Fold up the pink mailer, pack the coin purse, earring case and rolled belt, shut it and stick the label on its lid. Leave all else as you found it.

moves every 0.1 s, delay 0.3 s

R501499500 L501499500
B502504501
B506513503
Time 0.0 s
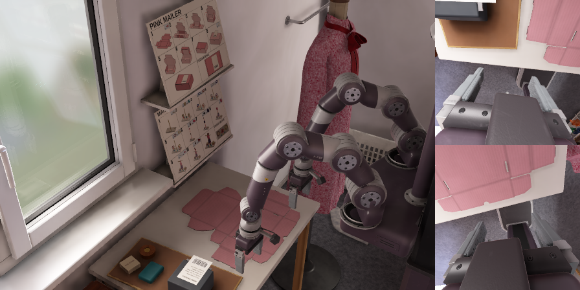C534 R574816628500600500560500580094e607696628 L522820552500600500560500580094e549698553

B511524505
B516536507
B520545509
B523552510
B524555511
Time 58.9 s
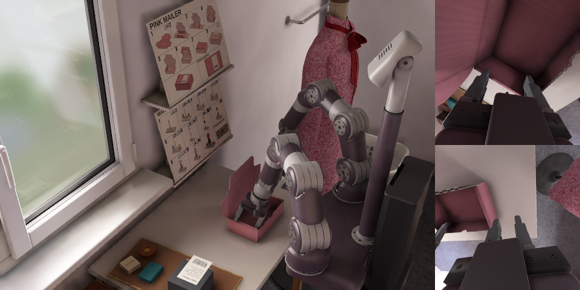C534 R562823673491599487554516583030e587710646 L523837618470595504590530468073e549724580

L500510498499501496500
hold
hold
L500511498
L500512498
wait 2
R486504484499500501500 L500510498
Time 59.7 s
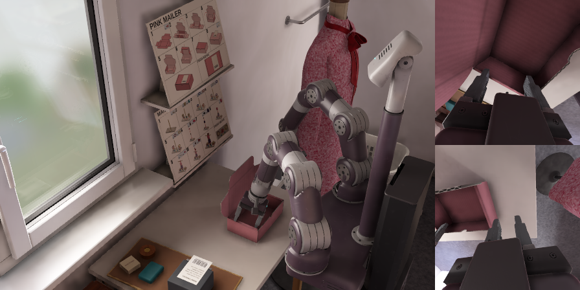C534 R562823673491599487554516583030e587710646 L523837618473596502591526467073e547723582

R473507468497500501500 L500508498
R468508463497500501500
R469509462497500502500
R472513463
R476518467
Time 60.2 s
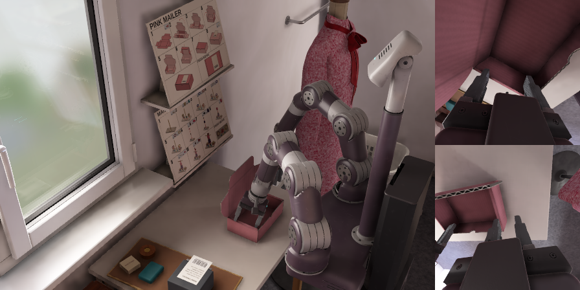C534 R555825665490598485554518582030e583710643 L523836618473596502591526467072e547723581

R483528476
R489536485
R494538492 L500508499
R497536496
R498527498
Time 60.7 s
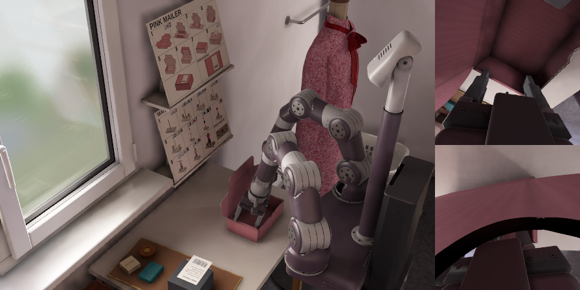C534 R543836648489598483554520582030e572716638 L523836618474596502591526467073e547723582

R499518499
R499509500
hold
hold
R499506500 L500505499
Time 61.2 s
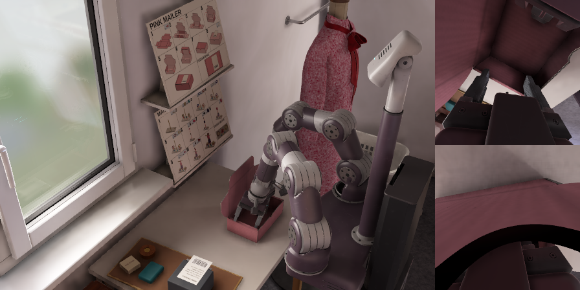C534 R542850647489598483554520582030e567729640 L523836618474596502591525467073e547723582

R499507500 L500501499
R499508500 L499500499
L499500498
L498500497
L498500497
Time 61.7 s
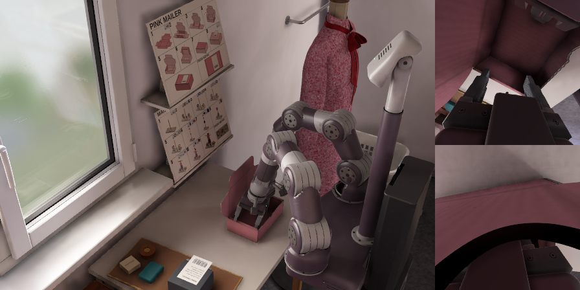C534 R542850647489598483554520582029e567729640 L523836618475597502591524466072e547722582

hold
L498500498
hold
hold
L499500501499501501500
L499501503499501503500
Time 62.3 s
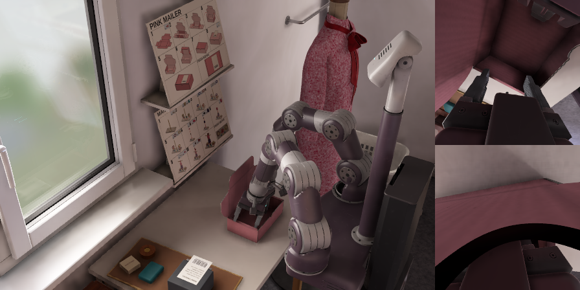C534 R542850647489598483554520582029e567729640 L523836617476597502591523467073e546722581

L498502505502501507500
L497504506506500510500
L497504505507500511500
L497504504507500510500
L496502501505500506500
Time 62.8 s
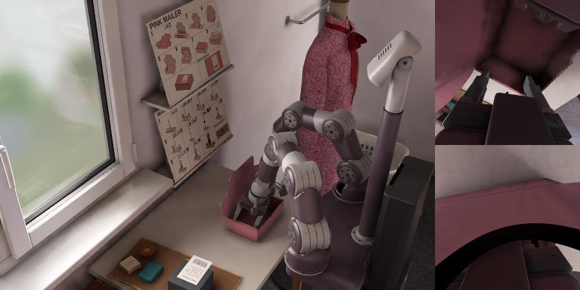C534 R542850647489598484554520582029e567729640 L522837619469595504589531466072e548723581

L497500498
L497499497
L497499497
L497500497
hold
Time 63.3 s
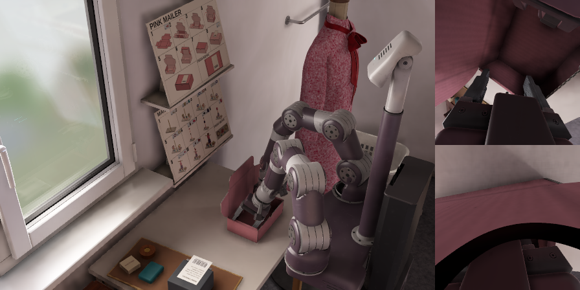C534 R542850647489598484554520582029e567729640 L521837619458590513585544470073e552727577

hold
L499499498
L499499499
L499498499
L499497499
hold
L498499498
hold
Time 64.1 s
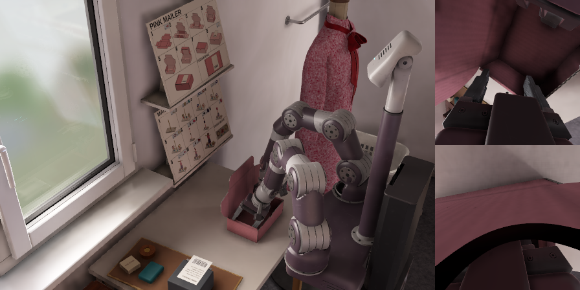C534 R542850647489598483554520582029e567729640 L521837619458590513585544471073e552727577

hold
L502500502497507500500
L505501506494514499500
L507503507492515495500
L506506506492512491500
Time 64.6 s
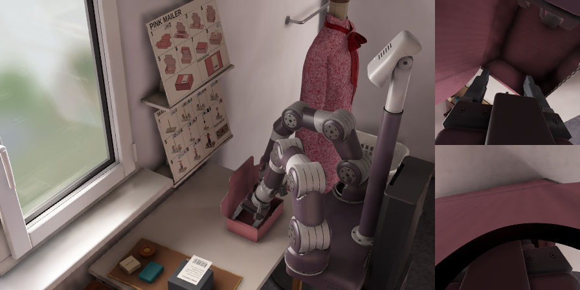C534 R542850647489598484554520582029e567729640 L521836619458590513585544469073e552726577

L504511504492507488500
L502517501492502487500
L501521500492500486500
L500521499492500486500
L499514497495501491500
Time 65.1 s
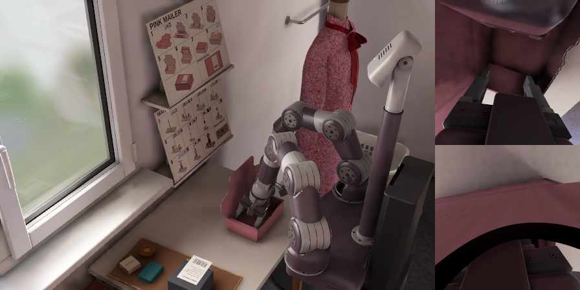C534 R542850647489598484554520582029e567729640 L524840622474596507581526447072e548725583

L498506495
L497502495500500499500
L496501495
L496501494
L497501495
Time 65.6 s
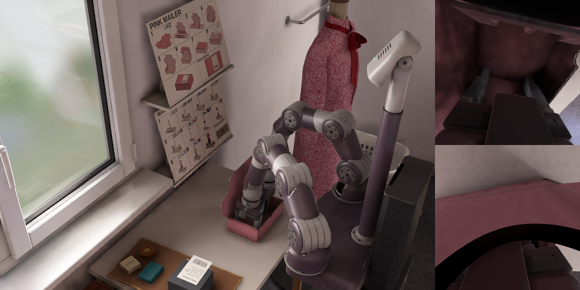C534 R542850647489598484554520582029e567729640 L524847621490599498583508445072e541730589

L498500496
hold
L498501498
hold
L502500495
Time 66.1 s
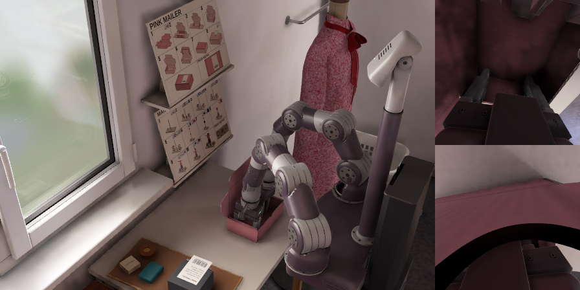C534 R542850647489598483554520582029e567729640 L523847620490600499583508445072e539730588

L521500483501500504500
L542500471503501508500
R500500500500500500500 L495500502499500499500
hold
R499500501
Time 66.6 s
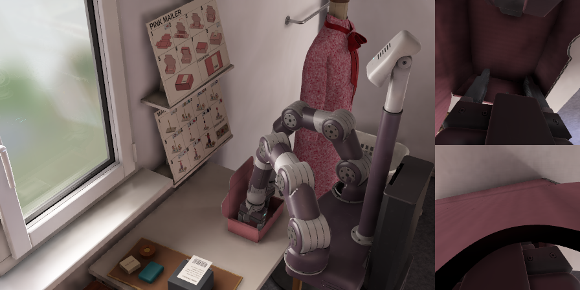C534 R542850646490598483554520582028e567729640 L529847616486599502583513446070e542728588

R500500500
hold
hold
R500500497 L500498496502489503500
R499500496 L500496494504481507500
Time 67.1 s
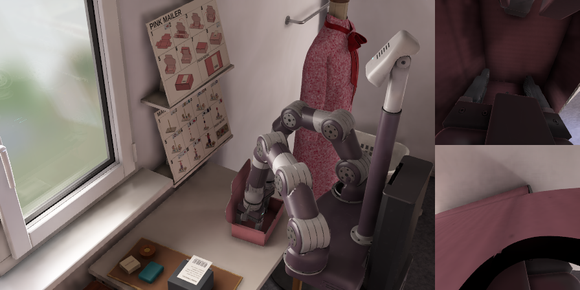C534 R541850647490598483554519582030e567729639 L525847618489599500583509446072e541728589

R499504496 L500494497505490509500
R500509497 L500495499504502510500
L499496499502505509500
R500508497 L496497498502505507500
L495498496501504504500
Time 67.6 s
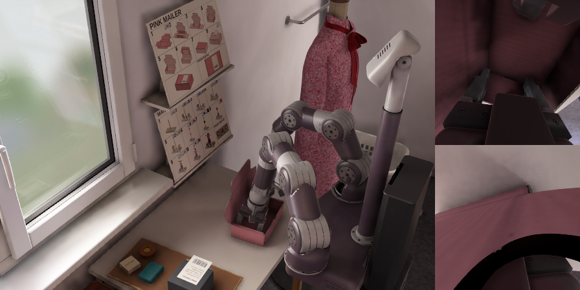C534 R541850646490598484554519582030e566729639 L525845617478598503589521459072e545727587

L497497495500502503500
L498493496502501508500
L499488496504500513500
L499485496504498515500
L499486497505497514500
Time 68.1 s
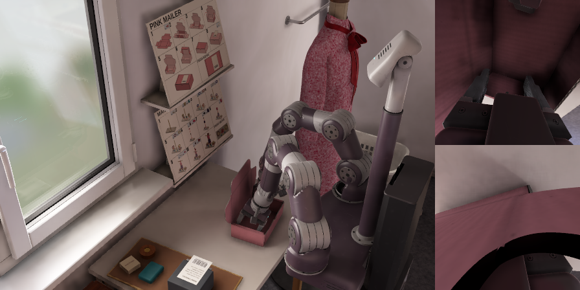C534 R541850646490598485554519582030e566729639 L524843616468594508583532455072e548727583

L498491496506493508500
L497497495507489502500
L496500495507487499500
L496502495507487498500
L497501496504492499500
